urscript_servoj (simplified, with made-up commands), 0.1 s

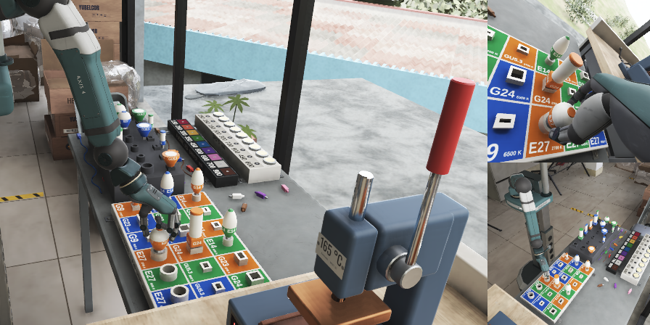R joints -57 65 98 -20 0, 362 489 99, 0 0 -100, 55 84 0, 33, tips 17 13 125, 13 78 126, 7 45 70. Torso joints 937. Base. Camera 1336 171 787, -80 43 -42, 44 90 10
servoj([-0.9909, 1.1374, 1.7147, -0.3558, -0.0015])
rq_move(168)
set_thumb([0.017, 0.013, 0.125])
set_index([0.013, 0.078, 0.126])
set_middle([0.007, 0.045, 0.070])
set_torso([0.937])
set_base([0.000, 0.000, 0.0000])

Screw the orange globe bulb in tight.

servoj([-0.9902, 1.1389, 1.7119, -0.3536, -0.0015])
rq_move(173)
set_thumb([0.000, 0.016, 0.125])
set_index([0.030, 0.075, 0.126])
set_middle([0.007, 0.045, 0.069])
set_base([0.000, 0.000, 0.0001])
